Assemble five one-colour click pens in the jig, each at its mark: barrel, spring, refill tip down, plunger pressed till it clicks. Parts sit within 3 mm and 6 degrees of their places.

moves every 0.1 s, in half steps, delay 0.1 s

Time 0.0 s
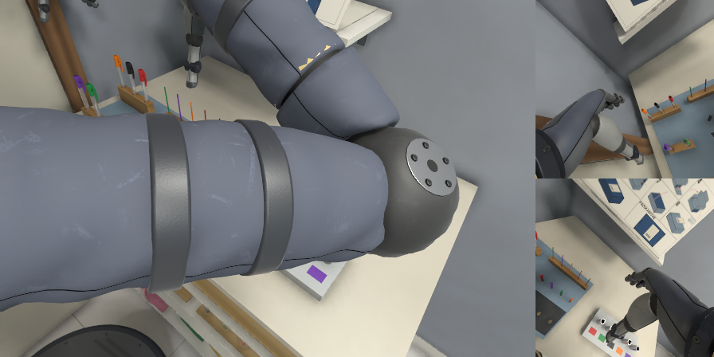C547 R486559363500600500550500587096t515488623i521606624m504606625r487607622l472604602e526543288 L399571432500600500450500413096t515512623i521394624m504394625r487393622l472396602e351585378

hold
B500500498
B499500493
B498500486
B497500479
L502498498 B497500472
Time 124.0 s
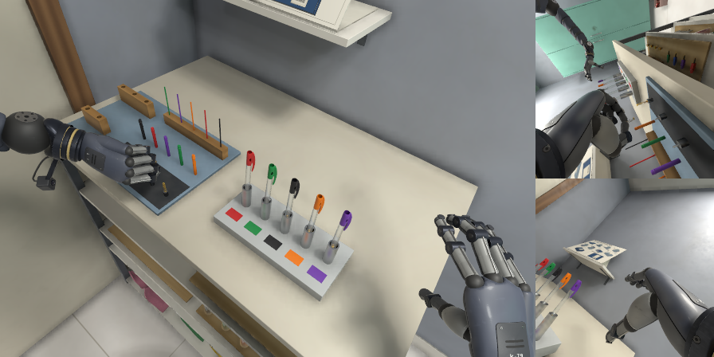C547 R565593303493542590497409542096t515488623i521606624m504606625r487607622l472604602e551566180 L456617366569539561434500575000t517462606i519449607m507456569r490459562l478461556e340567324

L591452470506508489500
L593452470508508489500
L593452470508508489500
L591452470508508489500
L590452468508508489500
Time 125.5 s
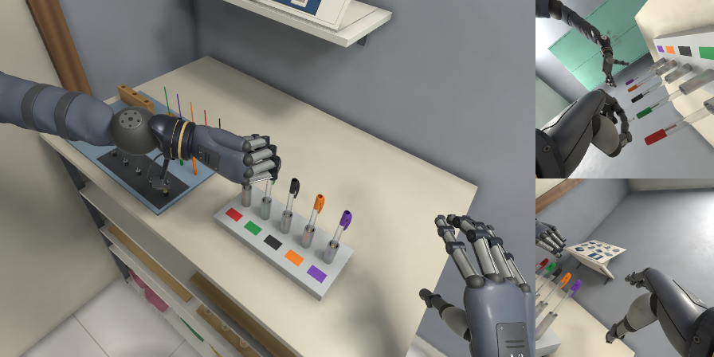C547 R565593303493542590497409542096t515488623i521606624m504606625r487607622l472604602e551566180 L511589348584512553447500585000t517462606i519449607m507456569r490459562l478461556e381568351

L498506500
L498510498
L498514498
L498514500
L498514498
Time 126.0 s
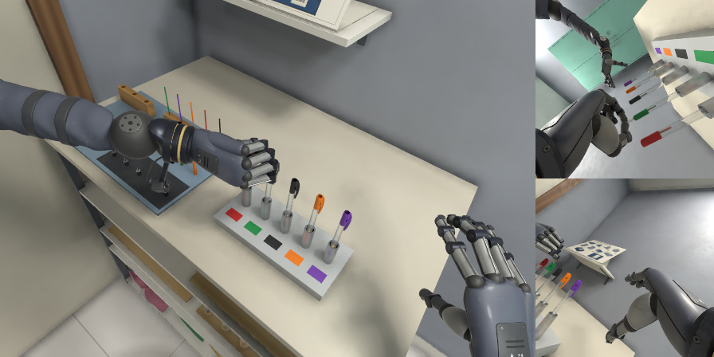C547 R565593303493542590497409542096t515488623i521606624m504606625r487607622l472604602e551566180 L511592348584512553447500585000t517462606i519449607m507456569r490459562l478461556e380571348

L497512496
hold
hold
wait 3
Lm500500501
Lr500500501
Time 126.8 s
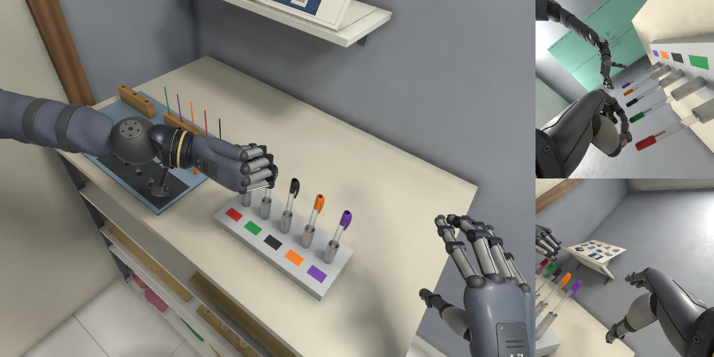C547 R565593303493542590497409542096t515488623i521606624m504606625r487607622l472604602e551566180 L511593347584512553447500585000t517462606i519449607m507456569r490459562l478461556e379573347

hold
Lm500500501l501500501
Lm500500502r500500501
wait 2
Lt500499500
Lt500499500i500501500m500500499
Lt500502500i500498500
Lt500503500i500497500
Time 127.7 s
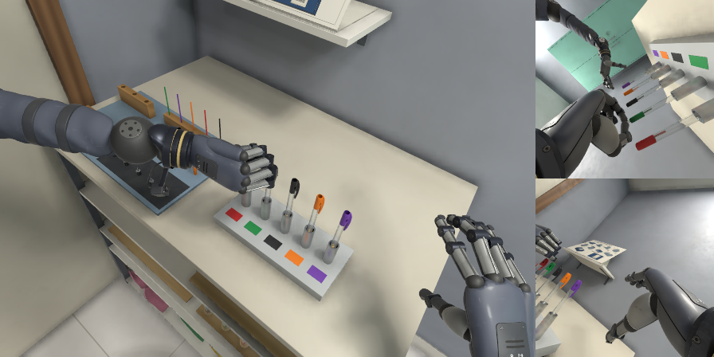C547 R565593303493542590497409542096t515488623i521606624m504606625r487607622l472604602e551566180 L511593347584512553447500585000t517462606i519449607m507456571r490459563l479461557e379573347

Lt500507500i499491500m500500501
Lt500504500i499491500m500500502r500501501l500500501
Lr500500502l500500502
Lm499500502r500500502
Lm499500502
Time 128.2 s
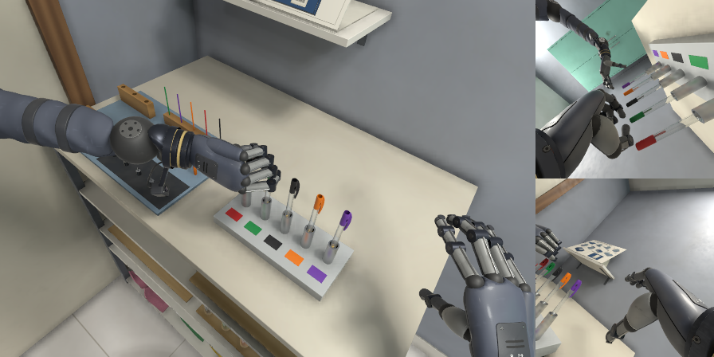C547 R565593303493542590497409542096t515488623i521606624m504606625r487607622l472604602e551566180 L511593347584512553447500585005t517467606i518439607m507456572r490459565l479461559e379573347

hold
hold
L494490501
L484482502498498502500r500501501
L461488510497496507500
L440504515493494509500
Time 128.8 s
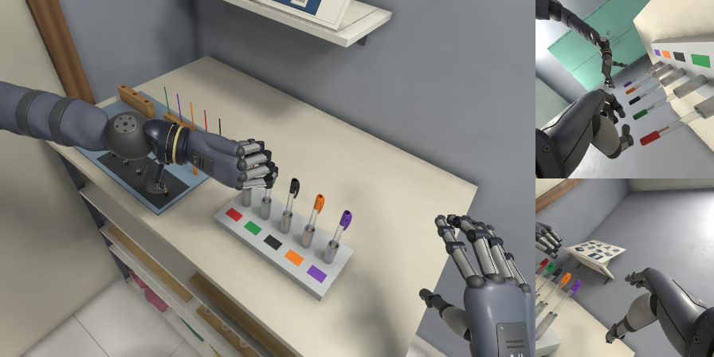C547 R565593303493542590497409542096t515488623i521606624m504606625r487607622l472604602e551566180 L508591348583514554446500584005t517467606i518438607m506456574r490460566l479461559e378570349

L424526517491492509500
L418542520492492511500
L418552520492492511500
L420556520492494511500
L422560520492492511500
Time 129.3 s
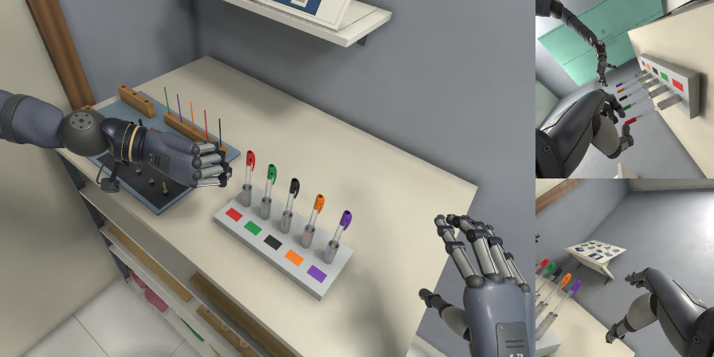C547 R565593303493542590497409542096t515488623i521606624m504606625r487607622l472604602e551566180 L488601353578526558440501580005t517468606i518438607m506456574r490460566l479461559e362566344

L422560522491492509500
L420560520491492509500
L420560520492492511500
L430552518494492511500e465504457
L442546517495494509500e474506463
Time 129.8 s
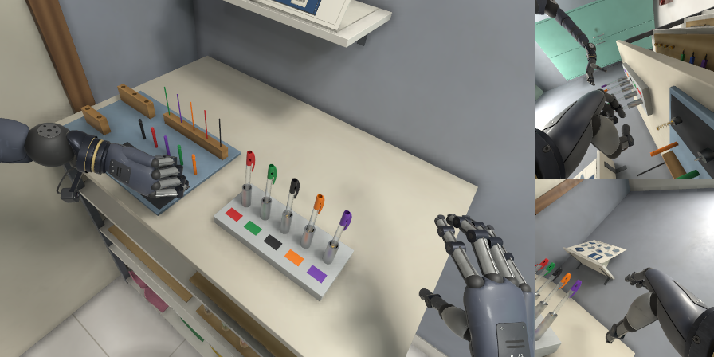C547 R565593303493542590497409542096t515488623i521606624m504606625r487607622l472604602e551566180 L466617359571538560435500576005t517468606i518438607m506456574r490460566l479461559e347570329

L457534510495496507500
L471522508497496505500
L486510504
L496504501
hold
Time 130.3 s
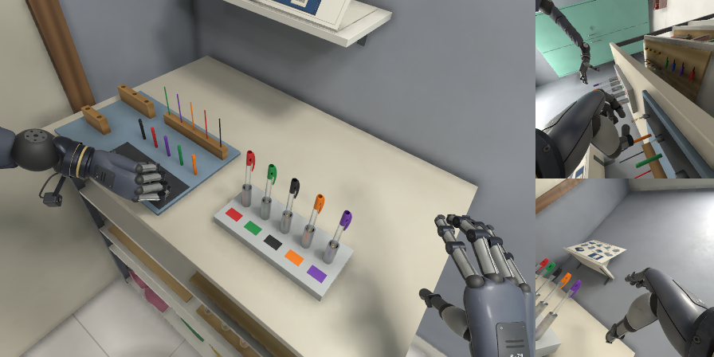C547 R565593303493542590497409542096t515488623i521606624m504606625r487607622l472604602e551566180 L458624361567542561433500574005t517468606i518438607m506456574r490460566l479461559e343571323

hold
L500508502
L501518504
L500522502
L500520500
hold
L500504500
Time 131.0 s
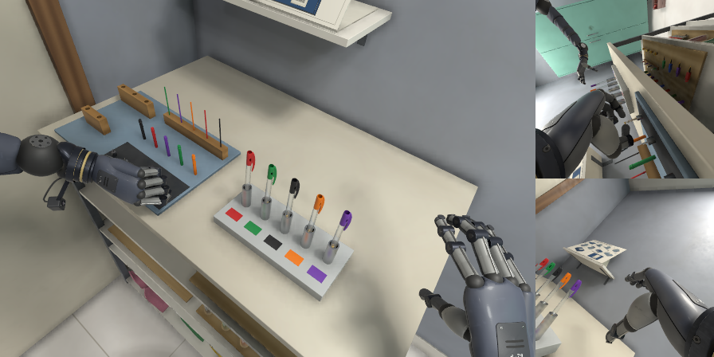C547 R565593303493543590497409542096t515488623i521606624m504606625r487607622l472604602e551566180 L458628362567542561433500574005t517468606i518438607m506456574r490460566l479461559e344574321

hold
Lt500495500i500504501
hold
Li500505500
Li500506500
hold
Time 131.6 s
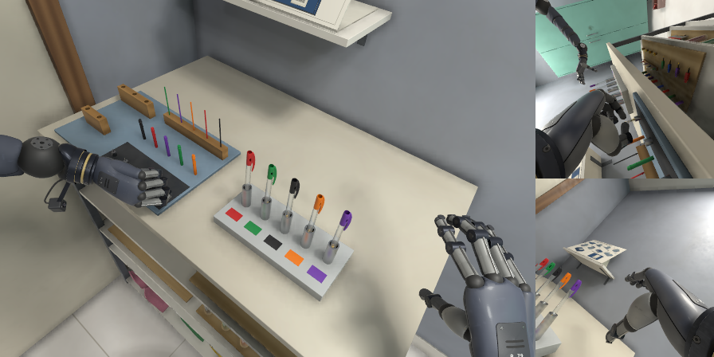C547 R565593303493543590497409542096t515488623i521606624m504606625r487607622l472604602e551566180 L458629362567542561433500574000t517463606i518442608m506456574r490460566l479461559e344574321

Lt500499500i501505499
Lt500498500
Lt500497500
L500498500t500500499
L500492500t501499498i500502499m500500498r500499498l500500499
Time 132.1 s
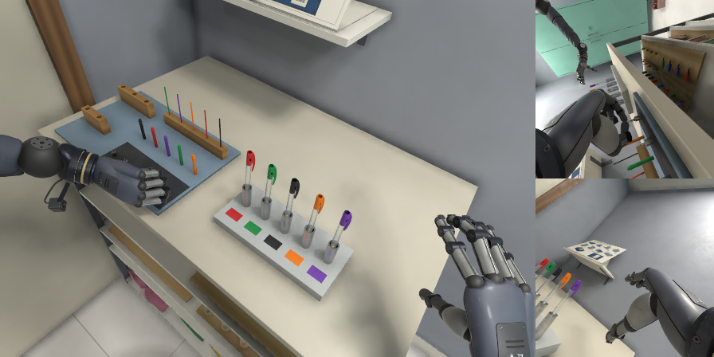C547 R565593303493542590497409542096t515488623i521606624m504606625r487607622l472604602e551566180 L458628362567542561433500574000t517462607i519447608m506456574r490460566l479461559e344574321

L500484500t501498498i500503499m500500497r500500497l500500498
L500476500m500500497r500500497l500500497
L500478498m500500498r500500497
Lm500500498r500499498
L500498500500500498500
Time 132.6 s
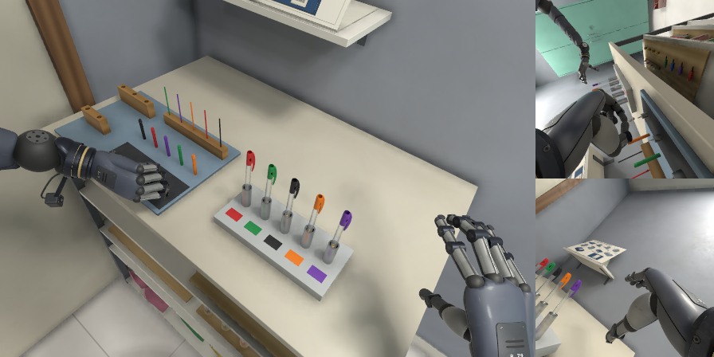C547 R565593303493542590497409542096t515488623i521606624m504606625r487607622l472604602e551566180 L458624362567542561433500574000t518462606i519448608m506456571r490460563l479461556e343571323

hold
hold
hold
L506482499
L514464498502502498500
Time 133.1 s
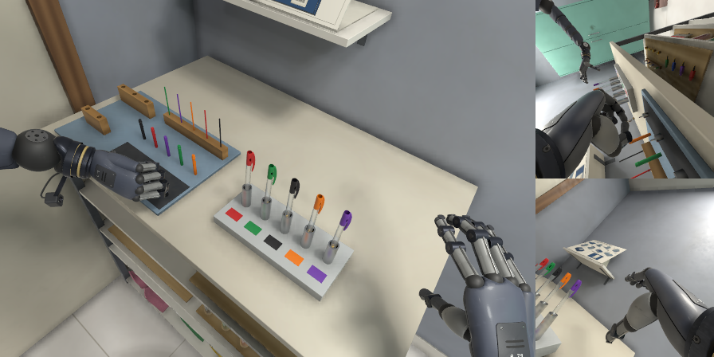C547 R565593303493542590497409542096t515488623i521606624m504606625r487607622l472604602e551566180 L458624362567542561433500574000t518462606i519448608m506456569r490459562l479461556e343571323

L536454495505504495500
L557450492507508491500
L574444491510508488500
L577444489510510486500
L579442488510510486500
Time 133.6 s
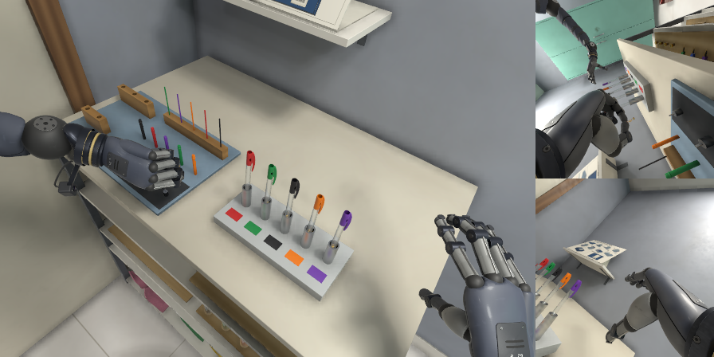C547 R565593303493542590497409542096t515488623i521606624m504606625r487607622l472604602e551566180 L469612360572535560436500577000t518462606i519448608m506456569r490459562l479461556e347570330

L579440488510510486500
L577440489510510486500
L575444489508510489500
L569450490508508489500
L559460491508508489500
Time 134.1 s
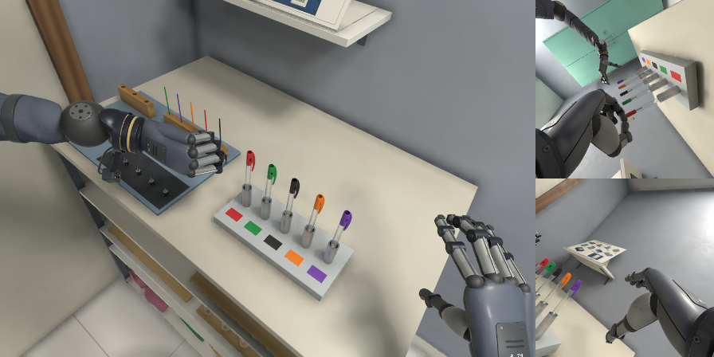C547 R565593303493543590497409542096t515488623i521606624m504606625r487607622l472604602e551566180 L492594357581519555444500583000t518462606i519448608m506456569r490459562l479461556e364571342

L544476494507506491500
L532486495
L516496498
hold
L500500500
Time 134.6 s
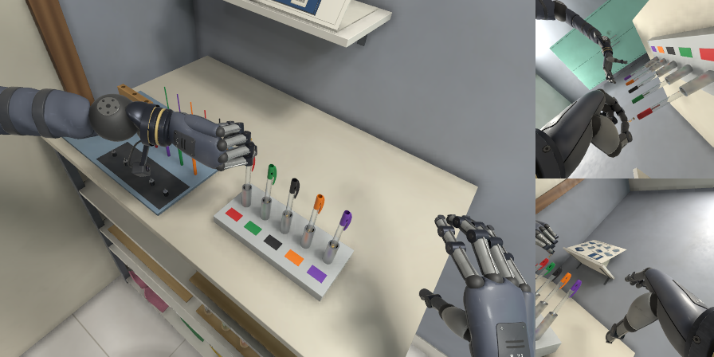C547 R565593303493543590497409542096t515488623i521606624m504606625r487607622l472604602e551566180 L502589355584513553446500584000t518462606i519448608m506456569r490459562l479461556e370573343

hold
hold
L498504500504500501500
L496508501506500501500
L496512503504500501500
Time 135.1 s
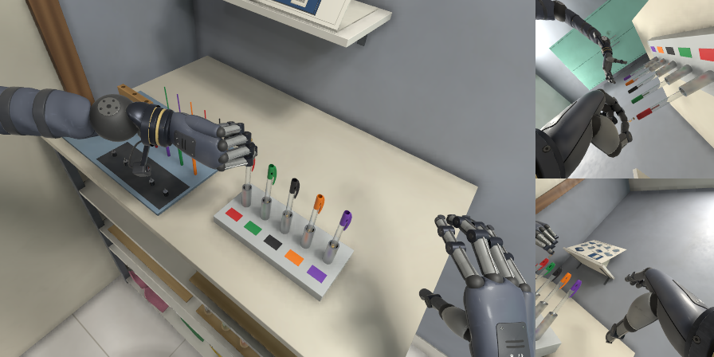C547 R565593303493542590497409542096t515488623i521606624m504606625r487607622l472604602e551566180 L502590355584512553447499584000t518462606i519448608m506456569r490459562l479461556e370573344

L498516500
L498514498
L497512496
L498506498
hold
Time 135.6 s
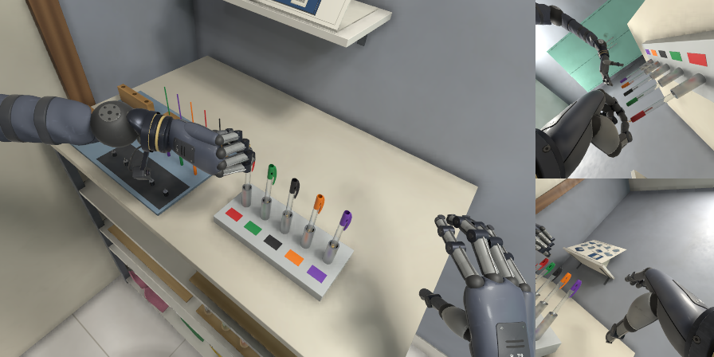C547 R565593303493542590497409542096t515488623i521606624m504606625r487607622l472604602e551566180 L501593355584512553447497584000t518462606i519448608m506456569r490459562l479461556e370576341

hold
Lt500499500
hold
Lm500500501r500500501
Li500501499l500500501
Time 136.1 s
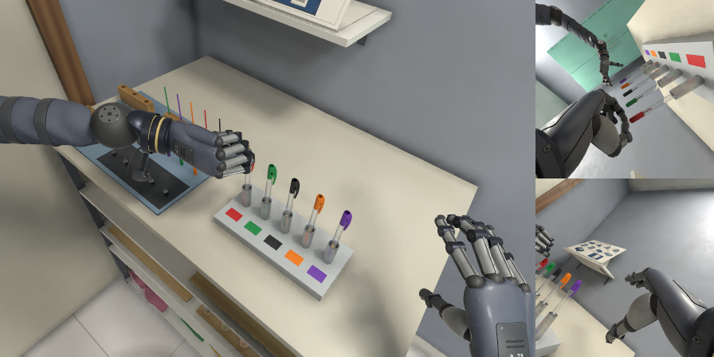C547 R565593303493542590497409542096t515488623i521606624m504606625r487607622l472604602e551566180 L501593355584512553447497584000t517462607i519448608m506456569r490459562l479461556e370576341

hold
Lm500500501
Lr500500501
Lm500500501l501500501
Lm500500501
hold
Lm500500501
hold
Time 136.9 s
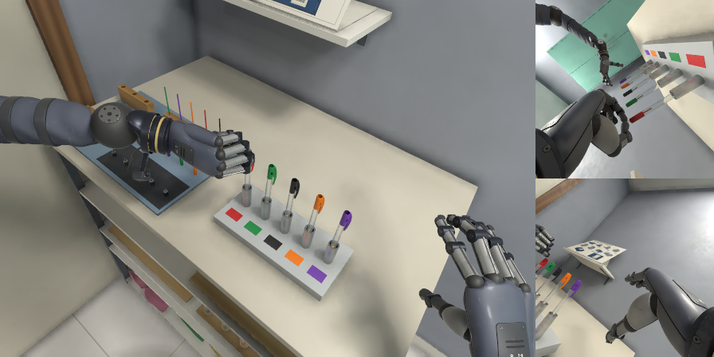C547 R565593303493542590497409542096t515488623i521606624m504606625r487607622l472604602e551566180 L501593355584512553447497584000t517462607i519448608m506457572r490459564l479461558e370576341

hold
hold
hold
hold
hold
hold
hold
L502500500
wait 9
L498500500
hold
hold
hold
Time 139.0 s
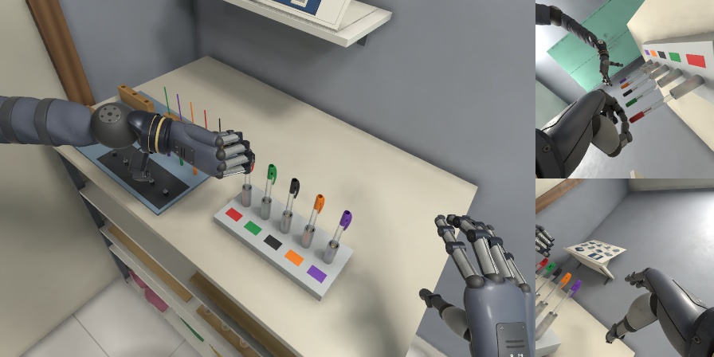C547 R565593303493542590497409542096t515488623i521606624m504606625r487607622l472604602e551566180 L501593355584512553447497584000t517462607i519448608m506457572r490459564l479461558e370576341

hold
Li500501500
Lt499500500i500501500
Lt500502500i500498500
Lt500503500i499497500
Lt500505500i499493500
Lt500505500i499492500m500500501r500500501l500500501
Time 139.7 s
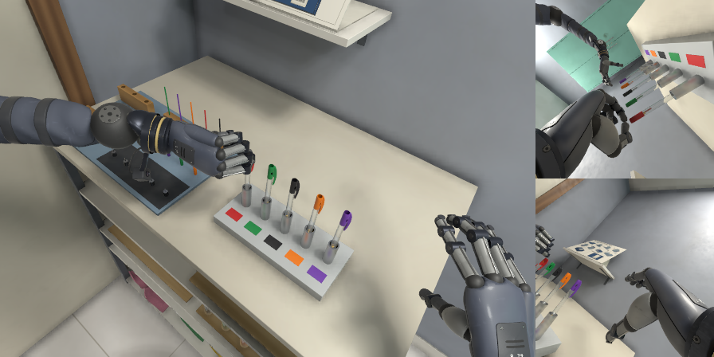C547 R565593303493542590497409542096t515488623i521606624m504606625r487607622l472604602e551566180 L501593355584512553447497584000t517464607i519446608m506457572r490459564l479461558e370576341

Lt500503500m500500502r500500502
Ll500500501
Ll500500501
hold
hold
R500490500496500499500
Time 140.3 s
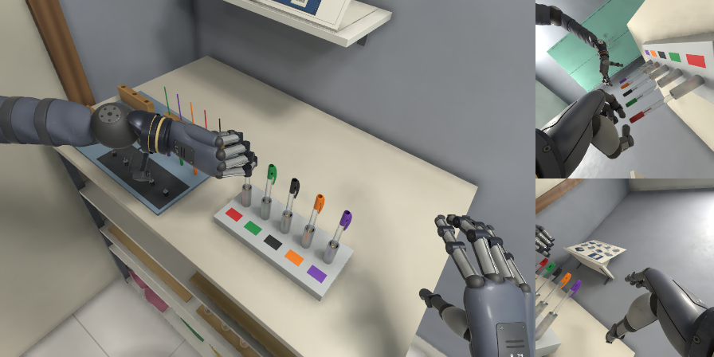C547 R565593303493542590497409542096t515488623i521606624m504606625r487607622l472604602e551566180 L501593355584512553447497584005t517468607i518439608m506457574r490459566l479461559e370576341

R500480498490500499500
R500464498482500499500
R500452498473500498500
R499446496469500496500 Lr500501501
R497450496471500496500
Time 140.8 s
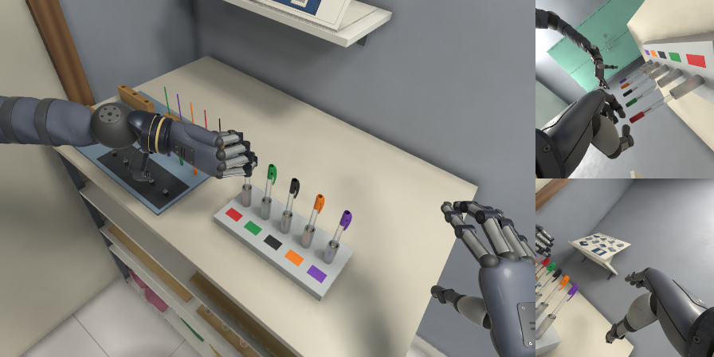C547 R565586302494556582496417556096t515488623i521606624m504606625r487607622l472604602e554556177 L501593355584512553447497584005t517468607i518439608m506457574r490459566l479461559e370576341

R498460498477500497500
R500472498486502500500
R502486498492502501500
hold
hold
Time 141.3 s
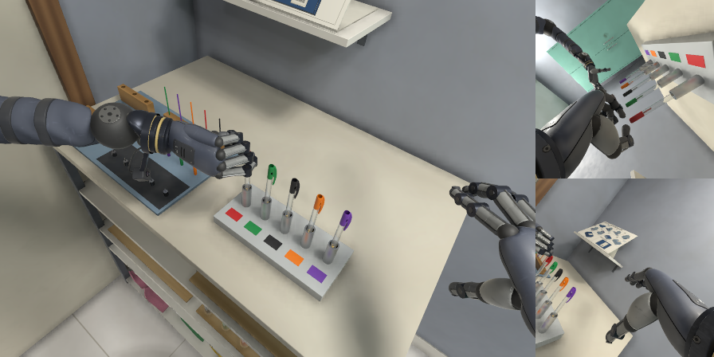C547 R565578301495569573496427568096t515488623i521606624m504606625r487607622l472604602e558542175 L501593355584512553447497584005t517468607i518439608m506457574r491460567l479461559e370576341

hold
R498510500506498499500
R498520502512498500500
R501536504520500501500
R503548504527500502500
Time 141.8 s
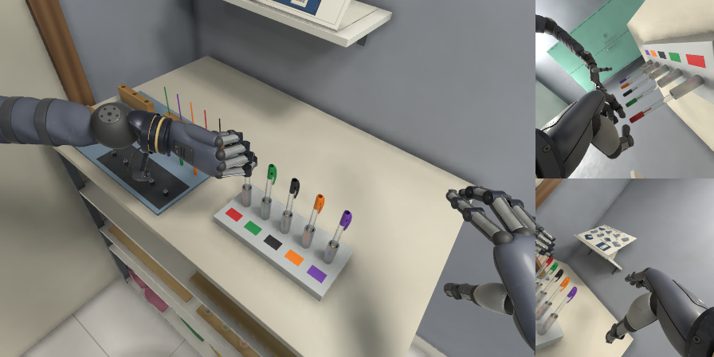C547 R565581302495564577495423564096t515488623i521606624m504606625r487607622l472604602e557545175 L501593355584512553447497584005t517468607i518439608m506457574r491460567l479461559e370576341

R500554502531500502500
R500552502529500502500
R500542502523500503500
R499526504516500502500
R498514502
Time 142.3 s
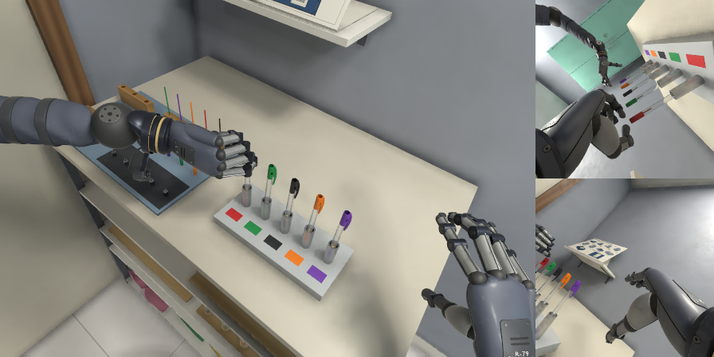C547 R565593303493544590496410543096t515488623i521606624m504606625r487607622l472604602e551564179 L501593355584512553447497584005t517468607i518439608m506457574r491460567l479461559e370576341

hold
hold
hold
L497490496t501502500i500498500
L497480492500496500500
L496482488500488498500t500501500
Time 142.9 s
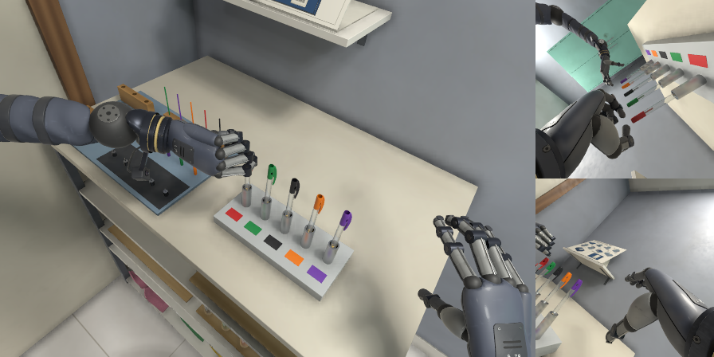C547 R565594303493542590496409542096t515488623i521606624m504606625r487607622l472604602e550567180 L501592355583512554446497584007t518469606i518438608m506457574r491460567l479461559e370575342

L496490486499478496500e510432551
L494496487499468496500e521438547
L490500487500464498500
L489504483500466500500
L491502483500468498500
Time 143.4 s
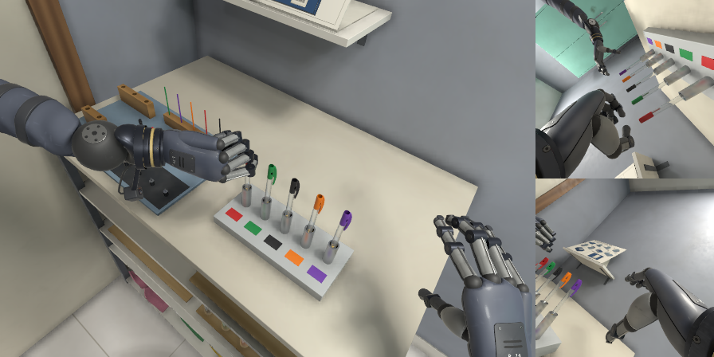C547 R565594303493542590497409542096t515488623i521606624m504606625r487607622l472604602e550566180 L498590352568510573427499569008t518470607i518437608m506457574r491460567l479461559e373562352

L494500487500476498500
L495502491498484498500
L497500496500492500500
hold
hold
